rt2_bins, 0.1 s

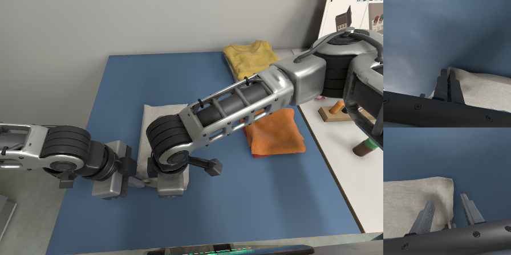R 273 31 91, 4 9 -100, -100 1 -4, 50. L 283 111 80, 3 -34 -94, 100 -1 4, 3. Base. Head -5 55. Camera 112 -6 546, 57 -5 -82, -9 -100 0

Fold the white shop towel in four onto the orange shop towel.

0 129 128 126 128 128 128 139 128 128 128 128 128 128 249 128 128 128 128 128
